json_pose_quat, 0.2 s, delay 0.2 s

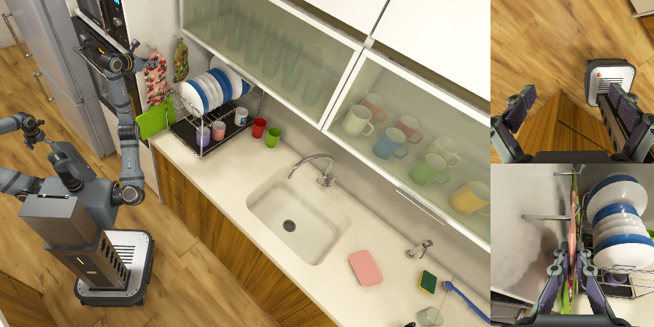R 569 -269 1387, 73 -55 -40, -63 -78 -6, 8. L 402 338 872, 0 0 -100, 0 -100 0, 106. Camera -605 -552 2213, 60 -13 -79, -2 -99 15
{"right": {"position": [0.569, -0.269, 1.387], "rotation": [0.156, 0.784, -0.296, 0.523], "gripper": 0.008}, "left": {"position": [0.402, 0.338, 0.872], "rotation": [0.000, 1.000, 0.000, -0.001], "gripper": 0.106}}

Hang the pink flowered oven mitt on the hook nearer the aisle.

{"right": {"position": [0.575, -0.263, 1.381], "rotation": [0.182, 0.787, -0.286, 0.515], "gripper": 0.000}, "left": {"position": [0.402, 0.338, 0.871], "rotation": [0.000, 1.000, 0.000, 0.000]}}
